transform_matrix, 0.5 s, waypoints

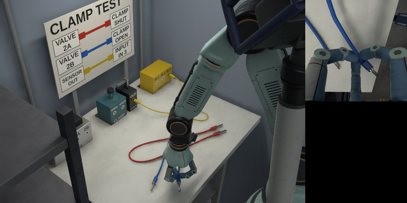R 280 124 41, 0 0 -100, -92 40 0, 2, tips 0 -3 130, 12 9 131, -8 4 130. Base. Camera -191 727 954, 55 -57 -62, -72 -70 0
matrix: -0.397 -0.918 0.002 0.280 -0.918 0.397 -0.002 0.124 0.001 -0.003 -1.000 0.041; gripper: 0.002; thumb: 0.000 -0.003 0.130; index: 0.012 0.009 0.131; middle: -0.008 0.004 0.130
base: 0.000 0.000 0.000

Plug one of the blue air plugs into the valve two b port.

matrix: -0.740 -0.673 0.003 0.330 -0.673 0.740 -0.003 0.136 -0.001 -0.004 -1.000 0.076; gripper: 0.000; thumb: 0.000 0.009 0.121; index: -0.006 -0.003 0.117; middle: 0.006 -0.003 0.118
